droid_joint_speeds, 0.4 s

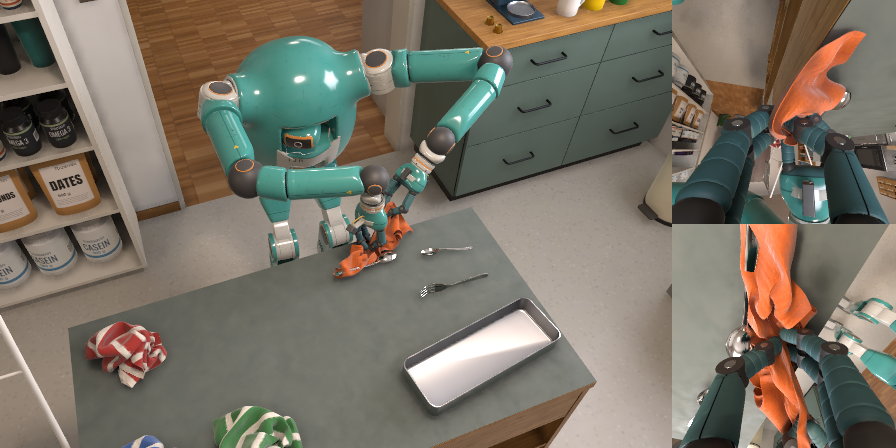R joints 117 29 -72 76 91 -94 -137, 530 45 888, 0 -1 -100, -87 -49 0, 0, tips 0 -8 147, 12 4 146, -12 5 147. L joints 109 91 -86 127 -65 33 63, 466 113 924, 20 -69 -70, 96 27 1, 0, tips 0 7 145, 12 -1 147, -12 -1 147. Torso joints 387. Base. Camera 1437 -341 2101, -62 20 -76, 32 95 -1

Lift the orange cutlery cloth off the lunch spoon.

[0.01, -0.04, 0.01, 0.04, 0.00, 0.00, 0.08, 1.00, 0.000, 0.000, 0.000, 0.000, 0.000, 0.000, 0.000, 0.000, 0.000, -0.03, 0.11, 0.01, 0.08, 0.04, 0.00, -0.07, 1.00, 0.000, 0.000, 0.000, 0.000, 0.000, 0.000, 0.000, 0.000, 0.000, 0.000, 0.000, 0.000, 0.000]
